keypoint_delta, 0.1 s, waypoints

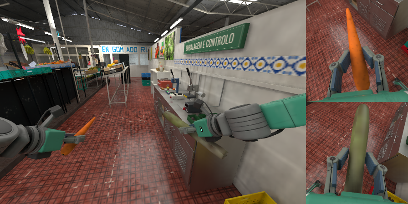R 137 263 400, -42 57 71, 86 0 50, 36. L -274 264 344, 20 57 80, 97 0 -24, 23. Base. Head -8 20. Camera 1540, 0 34 94, 100 0 0

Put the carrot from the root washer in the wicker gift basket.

R500499500507501503490501494 L499500499478499506523499495 B595511500 E501500
